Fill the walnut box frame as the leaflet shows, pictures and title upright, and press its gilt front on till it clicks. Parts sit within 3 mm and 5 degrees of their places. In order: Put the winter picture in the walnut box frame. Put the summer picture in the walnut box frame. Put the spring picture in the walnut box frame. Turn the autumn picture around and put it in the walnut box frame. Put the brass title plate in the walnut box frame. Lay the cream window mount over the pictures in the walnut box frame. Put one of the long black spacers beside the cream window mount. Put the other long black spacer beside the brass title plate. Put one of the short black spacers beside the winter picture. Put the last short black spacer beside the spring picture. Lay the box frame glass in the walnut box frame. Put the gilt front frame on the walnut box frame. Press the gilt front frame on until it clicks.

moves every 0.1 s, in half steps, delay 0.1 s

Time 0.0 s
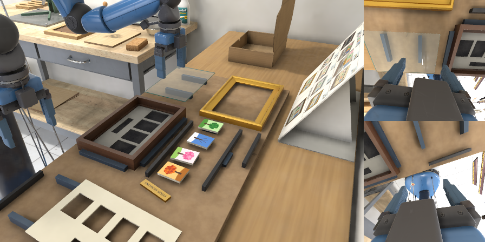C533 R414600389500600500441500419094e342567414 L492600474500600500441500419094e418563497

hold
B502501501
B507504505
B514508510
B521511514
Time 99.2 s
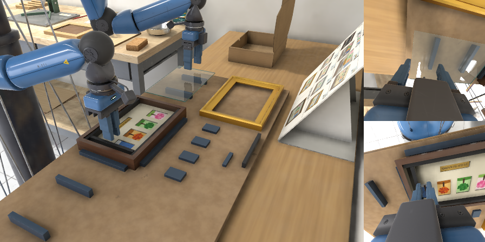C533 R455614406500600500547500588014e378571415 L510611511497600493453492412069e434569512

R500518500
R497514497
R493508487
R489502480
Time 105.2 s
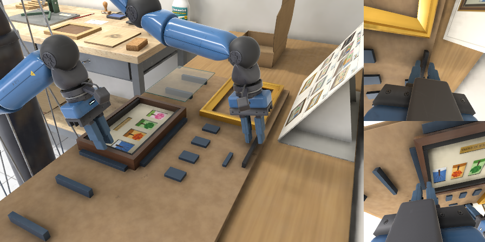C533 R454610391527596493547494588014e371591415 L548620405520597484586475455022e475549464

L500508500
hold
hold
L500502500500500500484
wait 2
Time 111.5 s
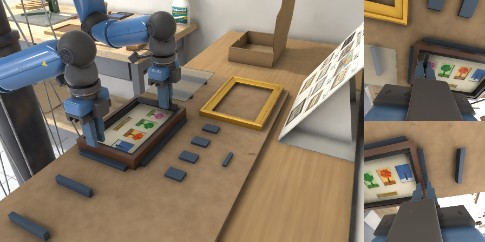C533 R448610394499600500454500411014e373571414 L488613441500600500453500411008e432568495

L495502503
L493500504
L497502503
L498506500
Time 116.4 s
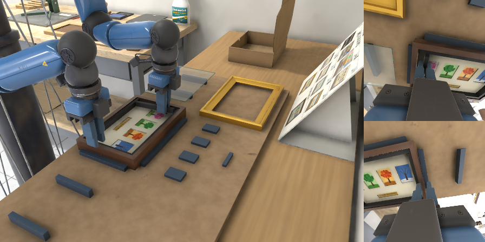C533 R448610394499600500454499411014e374571414 L486617442492600505453500412008e433568494

L500506500504500507500
L500504500
hold
hold
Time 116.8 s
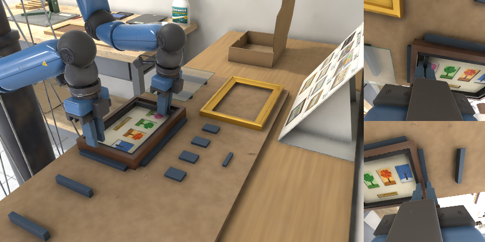C533 R448610394500600500454500411014e374571414 L486619442486599508453500412008e436567492

hold
hold
hold
L500500500
hold
hold
hold
L500500500500500500506
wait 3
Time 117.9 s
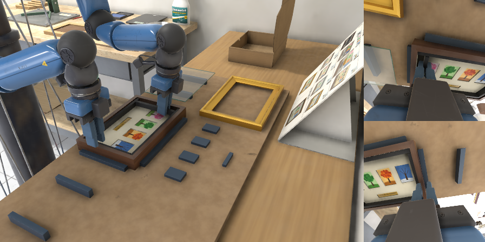C533 R448610394500600500454500411014e374571414 L486618442486599508453500412008e436567492

hold
hold
L500496500
L500488500
L500482498
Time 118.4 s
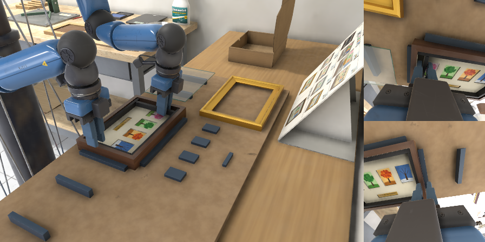C533 R448610394499600500454500411014e374571414 L486618442486599508453500412014e436567492

L494482493497500495500
L486486485493498487500
L476494476490498482500
L474502475490500482500
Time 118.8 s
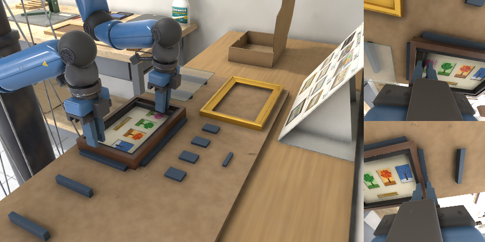C533 R448610394499600500454500411014e374571414 L485615440491599505453500412014e434567493

L484512485494500489500
L495520497497500497500
L502520502
L503514505
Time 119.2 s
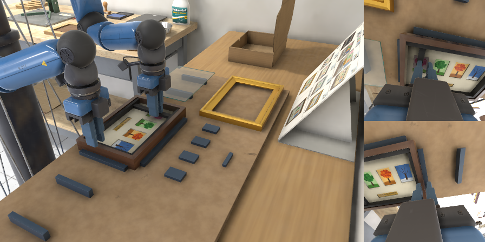C533 R448610394500600500454500411014e374571414 L481617437500600500454500411014e429569496

L509516514
L513516524
L514516528
L511516524
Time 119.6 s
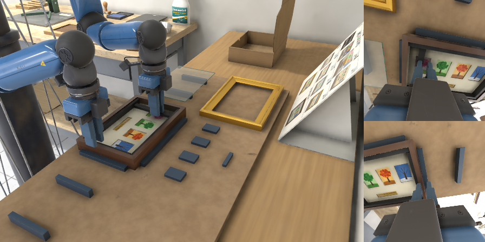C533 R447610393500600500454500411014e373571414 L482617438500600500453500411013e429569497

L505516515
L504500499
hold
hold
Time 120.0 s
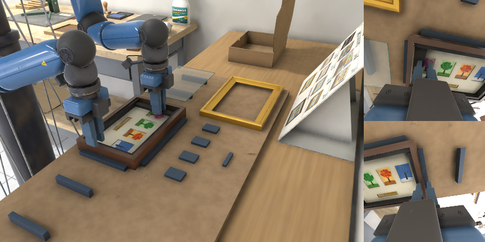C533 R448610394500600500454500411014e374571414 L483617441500600500454500411014e428569497

hold
hold
L497500497
L494500493
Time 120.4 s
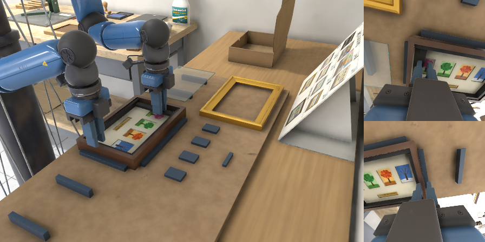C533 R448610394500600500454500411014e374571414 L483617440500600500454500411014e429569497

L492500492498500498500
L490500490
L492502492
hold
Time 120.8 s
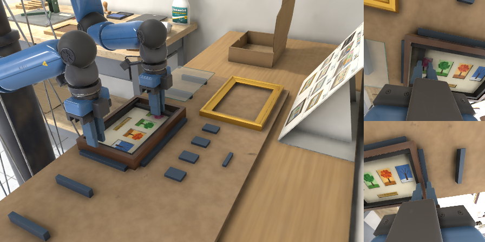C533 R448610394499600500454500411014e374571414 L482617439500600499454500411014e428569497

L498506498
L498510500
L500512502
L501512504
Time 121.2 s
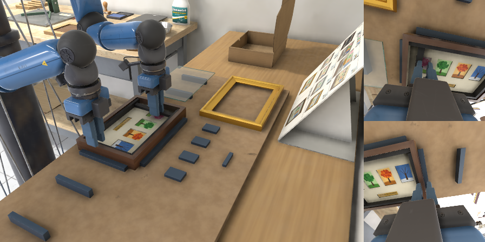C533 R448610394500600500454499411014e374571414 L482617438501600499454500411014e428569497

L505512513
L509512521
L511512520
R502500502 L508512517
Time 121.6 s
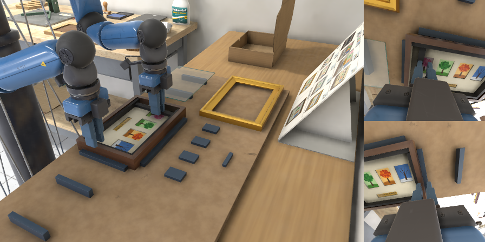C533 R448610393500600500454500411014e373571414 L482617440500600499454499411013e428569498

hold
L501512506
hold
L501512504
hold
